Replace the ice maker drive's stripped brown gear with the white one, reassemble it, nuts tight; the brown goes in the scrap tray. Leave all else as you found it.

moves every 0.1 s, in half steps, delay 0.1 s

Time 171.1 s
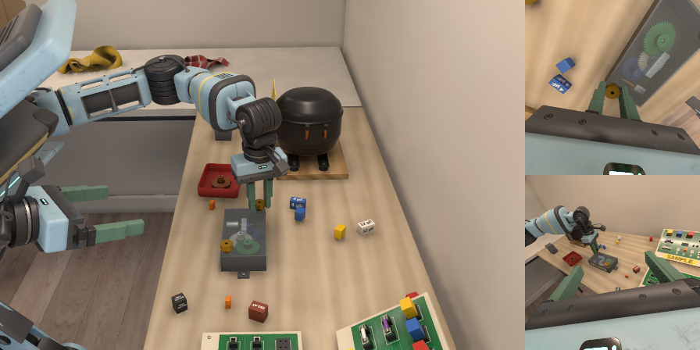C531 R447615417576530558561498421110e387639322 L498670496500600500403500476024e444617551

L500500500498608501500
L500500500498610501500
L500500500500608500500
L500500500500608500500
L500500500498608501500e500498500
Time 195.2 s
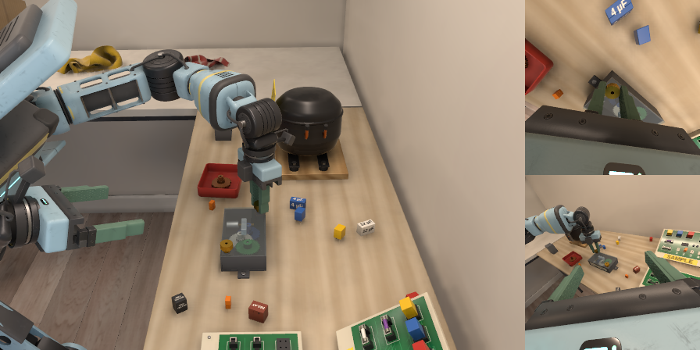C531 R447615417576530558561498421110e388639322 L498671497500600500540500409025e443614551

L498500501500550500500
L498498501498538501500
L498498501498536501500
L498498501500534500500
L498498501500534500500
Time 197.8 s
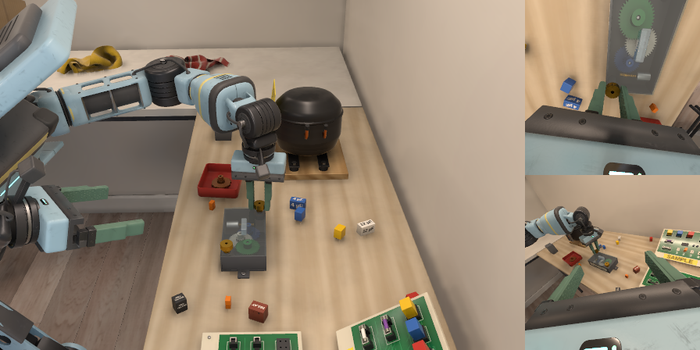C531 R447615417576530558561498421110e387639322 L498671497500600500401500515024e444618552

L500500500500584500500
L500500500500586500500e500498500
L500500500500586500500
L498500501501578502500
L498500501501550502500
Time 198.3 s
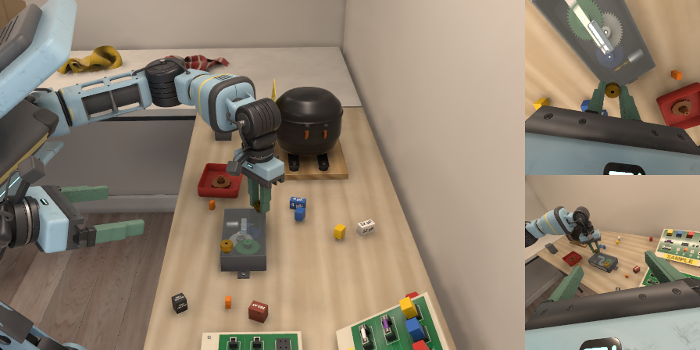C531 R447616417576530558561498421110e387639322 L498671497500600500439500579025e444619552

hold
L498500501500504500500
hold
L498500501500500500517
hold
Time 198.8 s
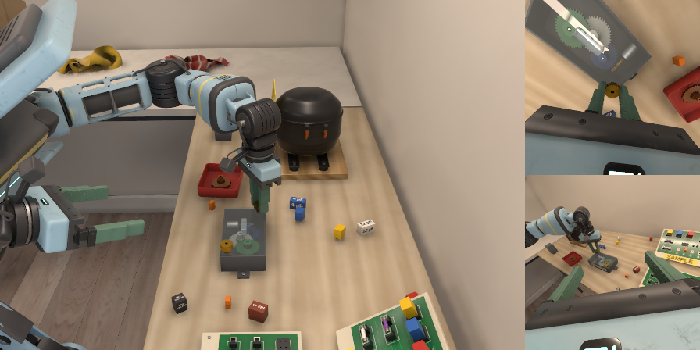C531 R447616417576530558561498421110e387639322 L498670497500600501451500587025e444619552

hold
hold
L502496499
L502476499
L499454498499494498500
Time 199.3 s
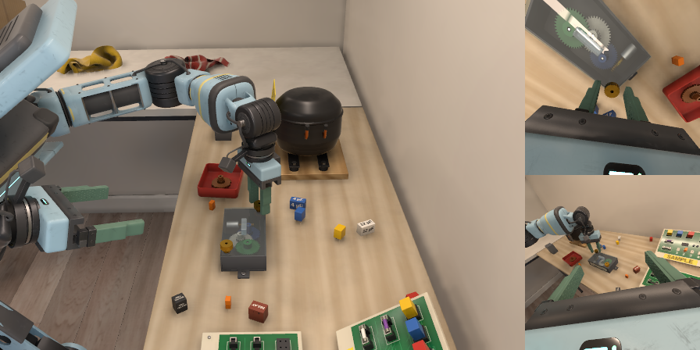C531 R447616417576530558561498421110e387639322 L497670497500600501451499587042e444619552

L494440492496468493500
L487436487493440486540
L482450482487422482540e482470527
L481466480482412482540
L481478480478410484540
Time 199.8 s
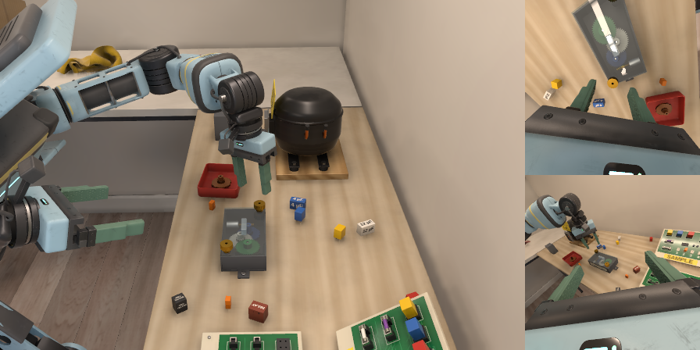C531 R447615417576529558561498421110e387639322 L494655493512599496417513555064e441612555

L480482479476410483528
L480484479472412485500
L480484479467414488500
L480486479463414489500e486492521
L481486480462416490500
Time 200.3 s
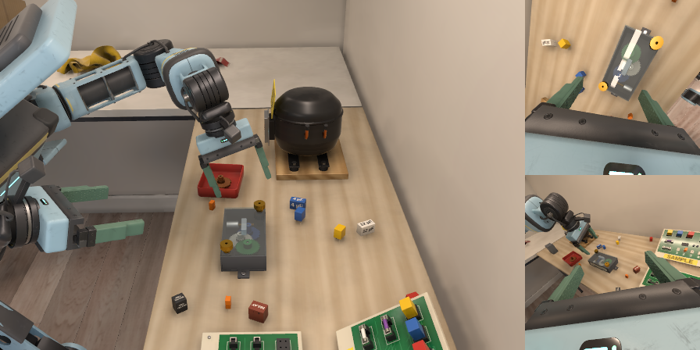C531 R447615417576530558561498421110e387639322 L489650488533594489409529471100e437611562

L481484480458420492500
L481484480455422491500
L483486484459432494500
L486490485464444496500
L490492489471460497500
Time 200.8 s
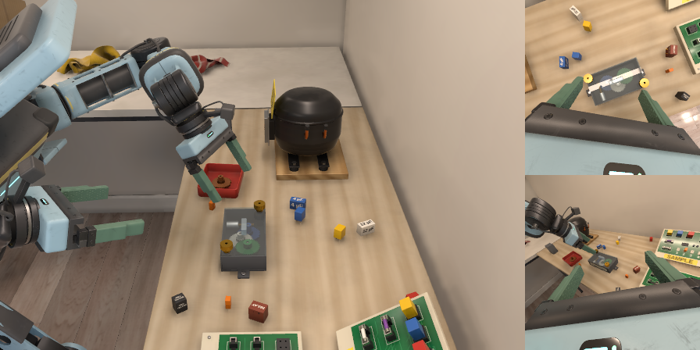C531 R447615417576530558561498421110e387639322 L484646483550585483453511412100e435611565

L495494494481474498500
L496498497489486501500
hold
L500500500
hold
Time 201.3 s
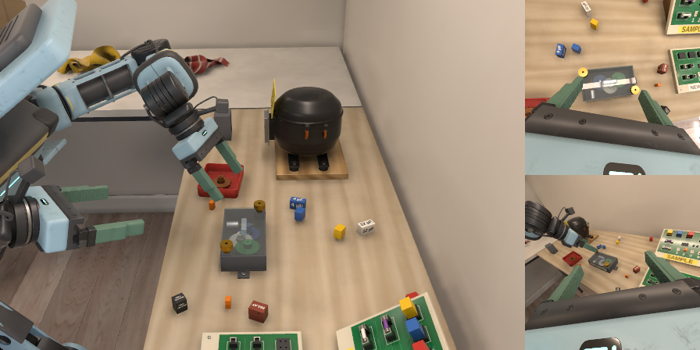C531 R447616417576530558561498421110e387639322 L483645481554582482469499405100e435612566

hold
hold
hold
hold
hold
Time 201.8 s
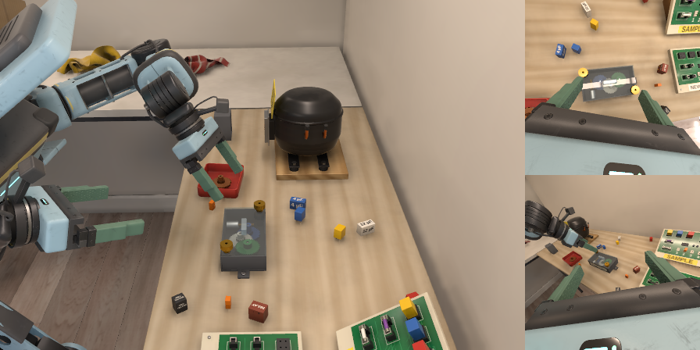C531 R447615417576530558561498421110e387639322 L483645481554582482469499405100e435612566

hold
hold
hold
hold
hold
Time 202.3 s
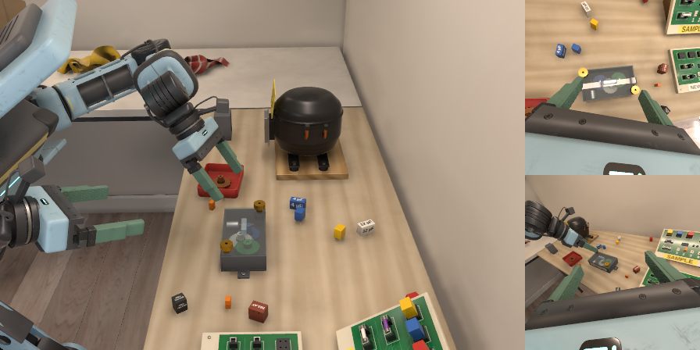C531 R447615417576530558561498421110e387639322 L483645481554582482469499405100e435612566

done
